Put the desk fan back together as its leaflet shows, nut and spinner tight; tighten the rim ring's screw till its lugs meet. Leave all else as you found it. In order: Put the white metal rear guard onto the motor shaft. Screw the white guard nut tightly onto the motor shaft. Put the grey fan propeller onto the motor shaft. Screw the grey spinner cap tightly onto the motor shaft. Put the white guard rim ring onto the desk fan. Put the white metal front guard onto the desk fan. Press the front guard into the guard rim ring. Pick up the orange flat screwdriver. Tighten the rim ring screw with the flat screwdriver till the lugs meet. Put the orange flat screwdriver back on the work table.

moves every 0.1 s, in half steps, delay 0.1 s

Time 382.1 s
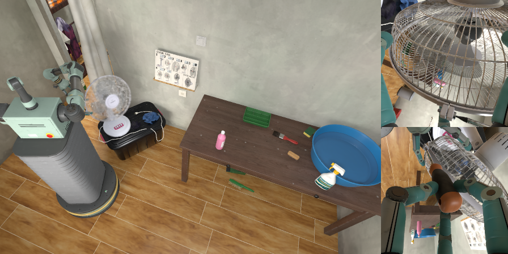C553 R274847596545589507552467578026t500482645i520512646m482512646e307766570 L289902600587522545476438575142t500589642i572458644m421453640e205866515

R499496502509540493500t503519489
R500494500506522496500t503520489
Rt503519490
Rt503519490
Rt503520490
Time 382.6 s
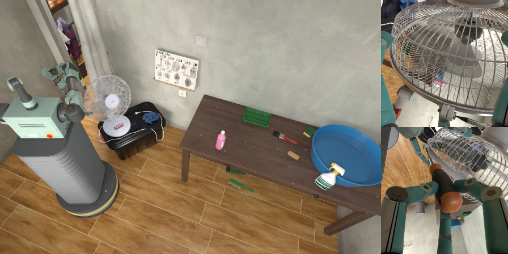C553 R273847596550586501566460564026t500481645i520512646m482512646e302767569 L289902600587522545476438575142t500589642i572458644m421453640e205866515

Rt503520490
Rt503520489
Rt503520489
Rt503520489
Rt503520489
R501494498500498500500t503520489m542481465
R503494497497484503500t503520489
R504494495493468508500t503520489
R504492495493468508500t503520489i455486466
R501492496t503520489m543482465
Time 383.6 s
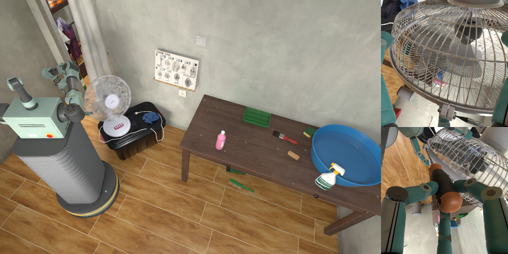C553 R273847596548588505560464571026t500481645i519513646m482511646e306766570 L289902600587522545476438575142t500589642i572458644m421453641e205866515

R501492498t503520489
R500488500500494500500t503520489
R501484498494466506500t503519489
R504480495486430514500t503519489
R508484495479402522500t503519490m543483465e602524524
